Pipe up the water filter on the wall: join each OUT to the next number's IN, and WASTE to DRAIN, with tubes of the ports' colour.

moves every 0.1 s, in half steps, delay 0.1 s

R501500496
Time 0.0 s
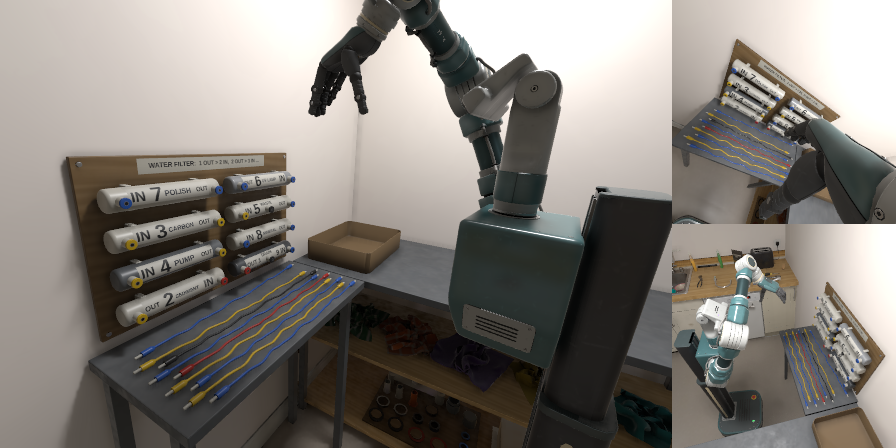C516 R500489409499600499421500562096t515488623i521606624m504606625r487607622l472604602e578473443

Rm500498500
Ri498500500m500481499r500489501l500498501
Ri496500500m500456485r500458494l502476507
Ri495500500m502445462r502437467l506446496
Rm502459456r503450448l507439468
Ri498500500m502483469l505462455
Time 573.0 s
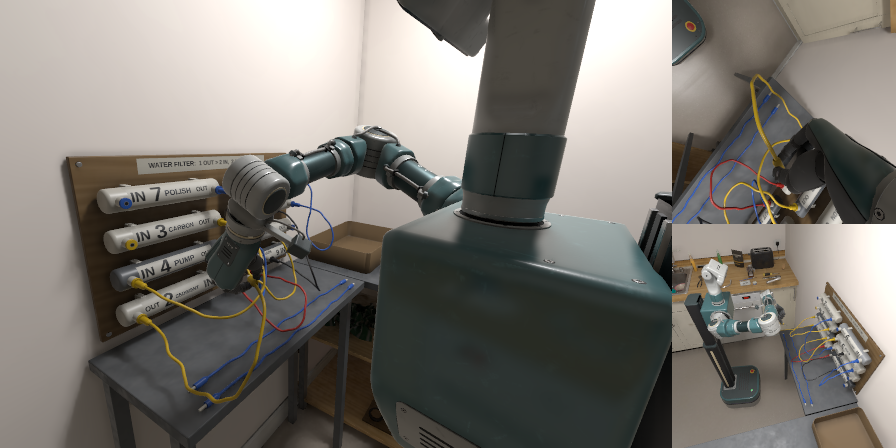C516 R460570385507564577435562455002t515534624i516557626m507545562r490543556l478542551e520509423

R416484505500478500500t502525490i505474488
R416484511500478500500t503528488i505473486e478504485
R418484515500480500500
R419484520497480500500t505527489
R419488522497482500500
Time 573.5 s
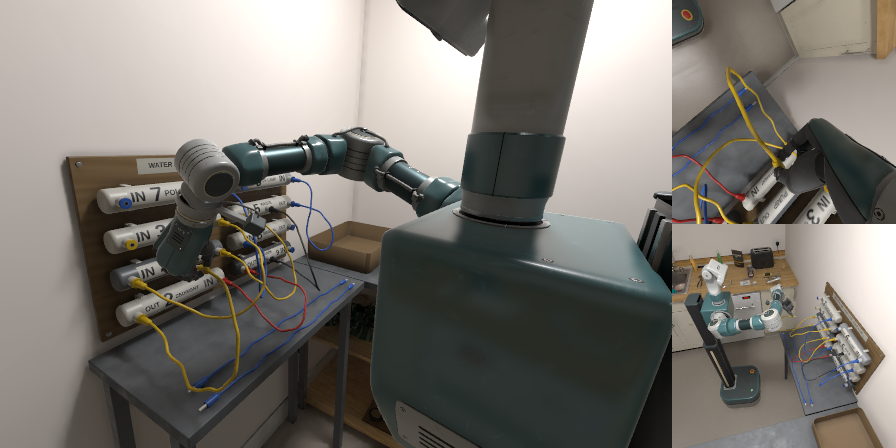C516 R437565388492564577446562443001t513535624i517556626m507545562r490543556l478542551e512510418

R420488527499482501500
R423488524499482501500
R429488524499484501500e474510478
R437490524500486500500
R446492522500488500500
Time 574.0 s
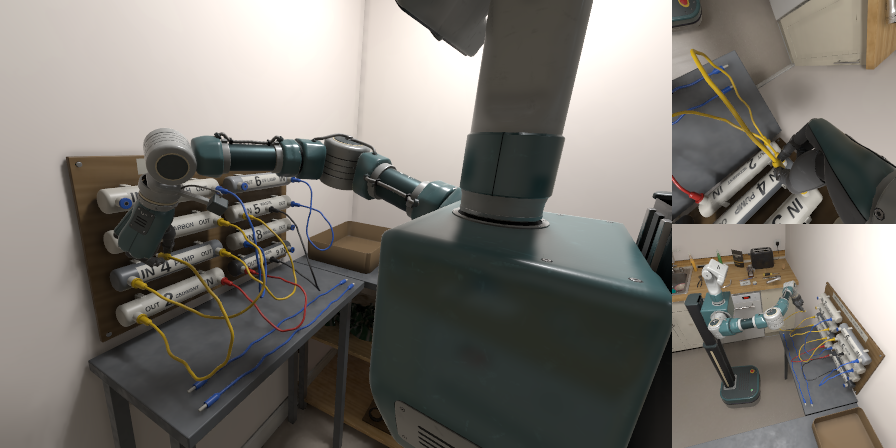C516 R416562396480566573457561434001t513534624i517556626m507545562r490543556l478542551e505515413

R456496518500488500500
R464498515501492499500t505520493i503480492
R473498512503494500500t505513496i502487495
R484498507
hold
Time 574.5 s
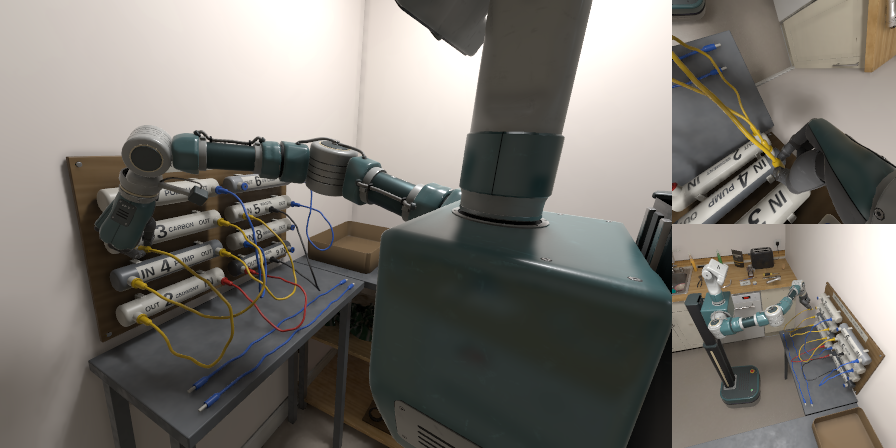C516 R404562402475566571463562430002t514534624i517556626m507545562r490543556l478542551e499517408

Rt502513496
hold
R500500497
hold
hold
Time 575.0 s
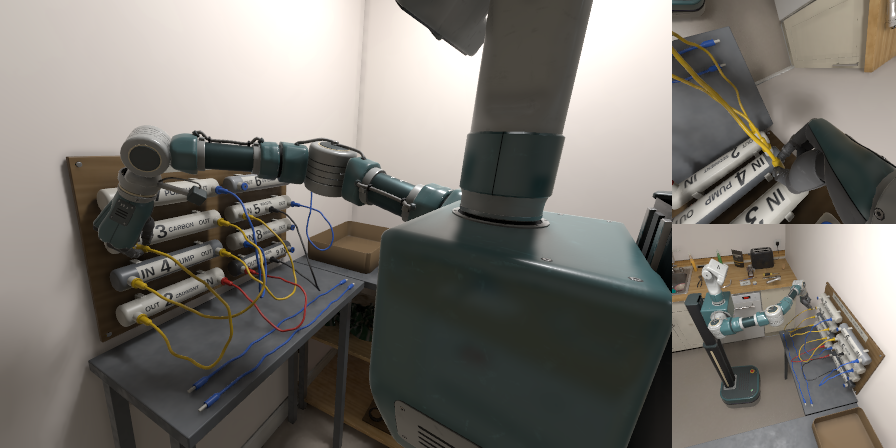C516 R403561402474565571463562430002t515534624i517557626m507545562r490543556l478542551e499518407

hold
hold
R500498497500502500500
R497498497501504501500
R496496496503504503500
R494498494503504503500
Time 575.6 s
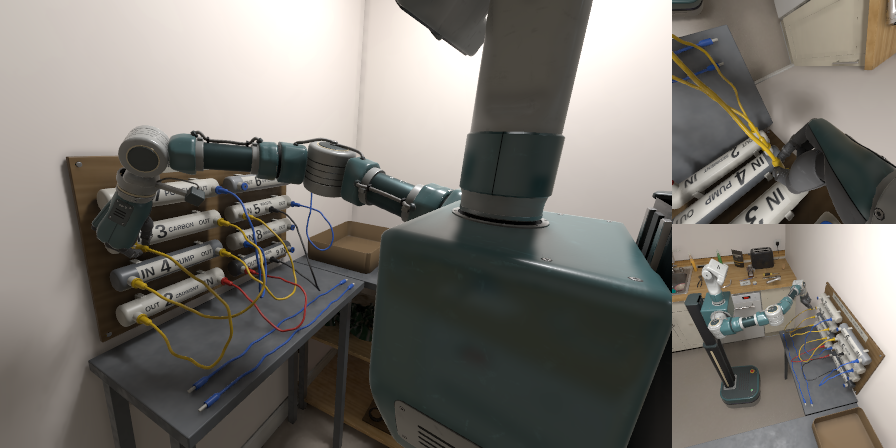C516 R402561402475565572462562431002t515534624i517557626m507545562r490543556l478542551e498518407

R497498494
hold
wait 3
R499500499
R497500500
R497500500
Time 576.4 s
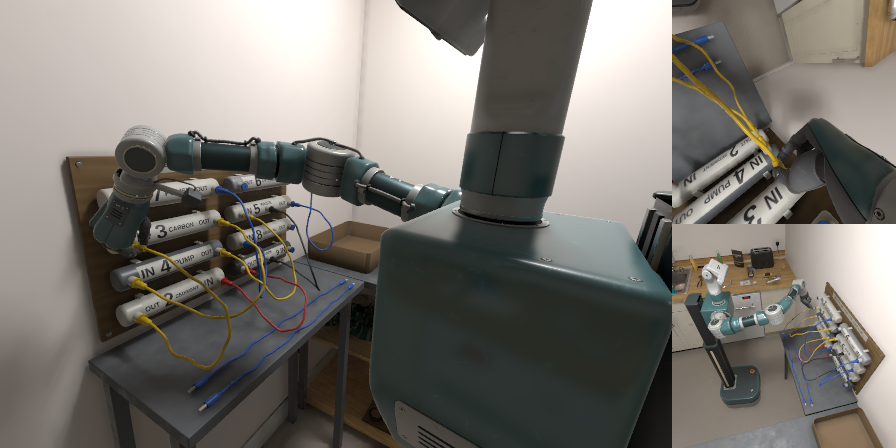C516 R402561402475564573460562433002t515534624i517557626m507545562r490543556l478542551e497518406

R496498501
R494498500
R496500499
hold
hold
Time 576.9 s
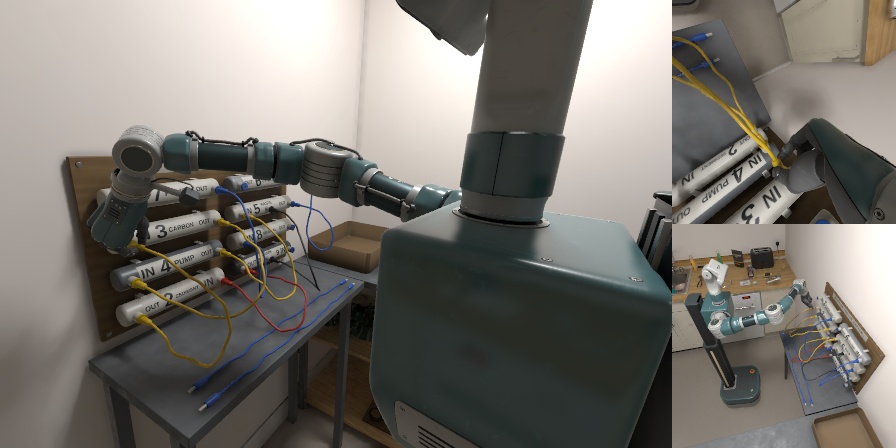C516 R400561403475564573460562432002t515534624i517557626m507545562r490543556l478542551e497518405

Rt503516495i502483494
Rt503519494i503481492
Rt503524491i504476489m500500501
Rt503523491
R500500500t501520493i499479491
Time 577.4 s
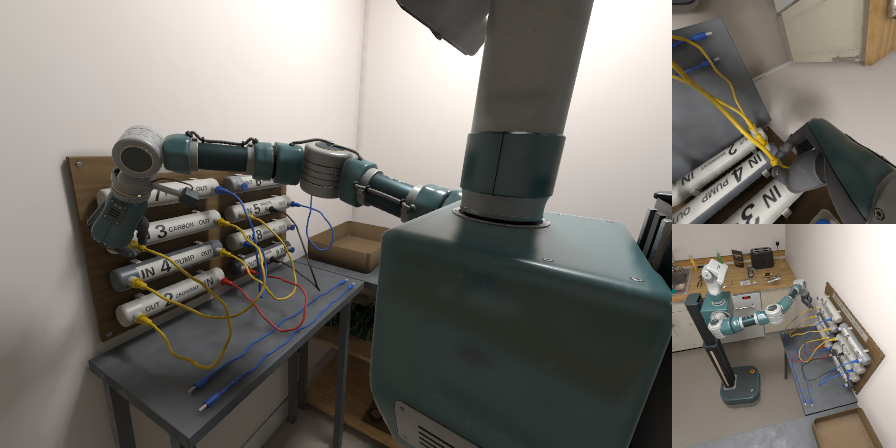C516 R400561403475564573460562433001t517534624i521556626m507545562r490543556l478542551e497518405

R499500501t503523491i504476489
R496500501t504527489i505473487
R494500503t504530487i505470484
R491500505t504533485i506467482
R490500507t504534483i507466480
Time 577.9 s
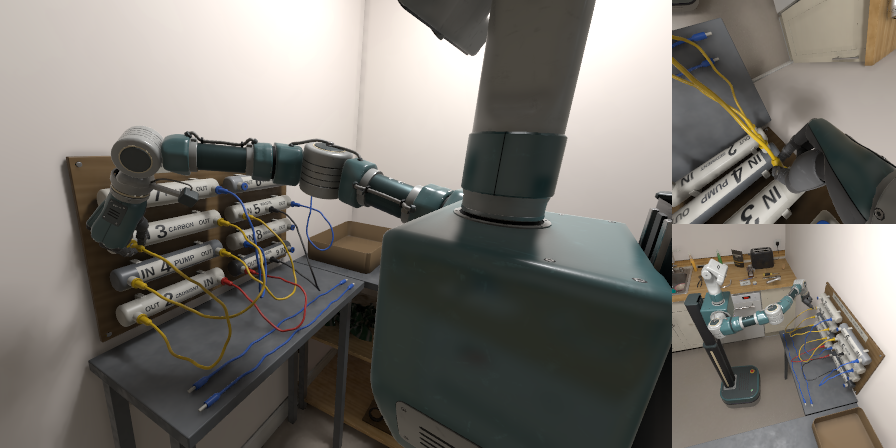C516 R400561403476564573460562432001t516535624i516556626m507545563r490543556l478542551e496518404

R490500507
R491500505
R490500507
R489502508
R486502511
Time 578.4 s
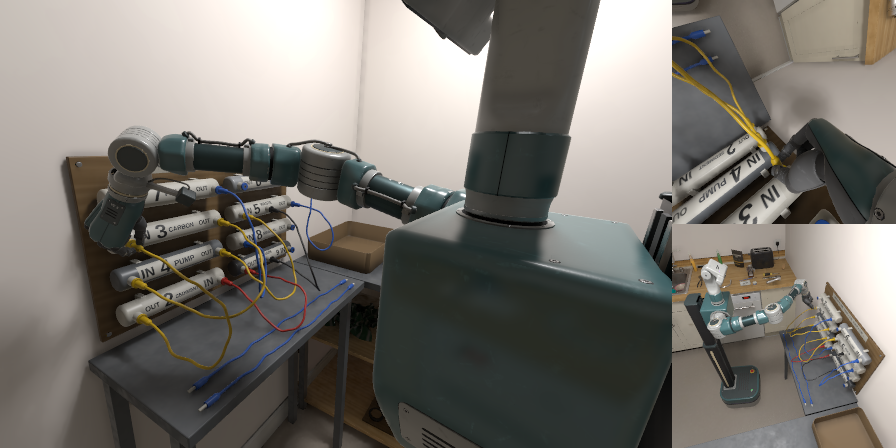C516 R399561403476564573461562432000t518535624i517556626m507545563r490543556l478542551e495519403

R484502512500500503500t501533484
R484502512
R487504512501500501500
hold
hold
